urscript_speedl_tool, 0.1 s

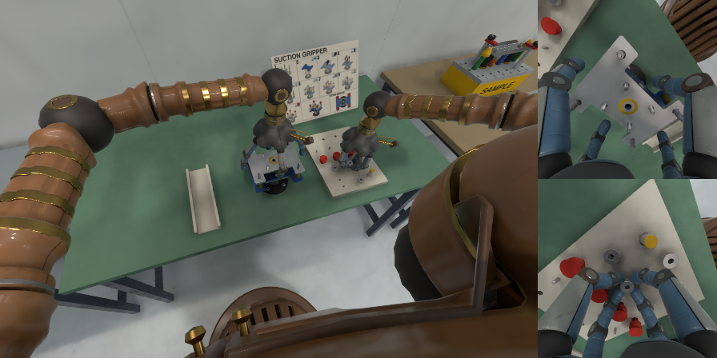R 328 731 566, 0 100 0, -88 0 -47, 26, tips 0 -23 178, 22 0 179, 0 22 179, -22 0 179. L 16 620 497, 0 100 0, 30 0 -95, 111, tips 0 69 179, 106 0 180, 0 -61 179, -107 0 179. Camera 768, 0 83 55, 100 0 0

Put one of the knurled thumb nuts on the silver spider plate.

speedl(in_tool([0.000, 0.000, 0.000, 0.00, 0.00, 0.00]), a=5) # right
rq_move(233) # right
set_thumb([0.000, 0.038, -0.025]) # right
set_index([-0.054, 0.000, -0.034]) # right
set_middle([0.000, -0.058, -0.034]) # right
set_ring([0.062, 0.000, -0.034]) # right
speedl(in_tool([-0.007, 0.000, -0.161, 0.00, 0.00, 0.00]), a=5) # left
rq_move(42) # left
set_thumb([0.000, 0.043, -0.002]) # left
set_index([0.005, -0.002, -0.010]) # left
set_middle([0.000, -0.091, 0.001]) # left
set_ring([0.000, 0.000, 0.000]) # left
